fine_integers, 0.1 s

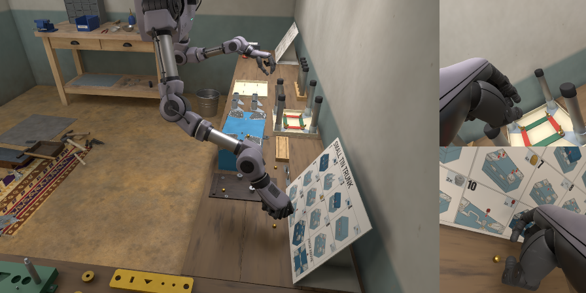R 481 -543 861, 0 1 -100, 92 -39 0, 13, tips 15 27 108, 23 66 110, 5 44 74, -11 40 66, -27 37 59. L 440 258 1083, 42 -28 -87, -90 4 -44, 7, tips 15 -36 124, 21 -58 126, 5 -58 125, -11 -40 66, -27 -38 60. Base. Camera 388 -1298 1623, -11 83 -55, 99 13 0
48053,-54325,86077,-26087,-17353,-63,1277,1526,2715,10815,2264,6620,10956,500,4365,7376,-1129,3983,6577,-2702,3749,5936,43977,25780,108297,-19457,21718,-7545,679,1463,-3599,12438,2140,-5798,12556,500,-5757,12480,-1130,-4001,6608,-2703,-3754,5957,0,0,0

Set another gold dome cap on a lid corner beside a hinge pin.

48453,-55240,82977,-26522,-16819,10,1266,1531,2723,10818,2246,6626,10952,500,4365,7386,-1137,3981,6586,-2711,3749,5874,43974,25809,108298,-19457,21733,-7549,682,1469,-3597,12436,2130,-5802,12555,500,-5675,12477,-1133,-3984,6567,-2710,-3765,5920,-9,-6,0
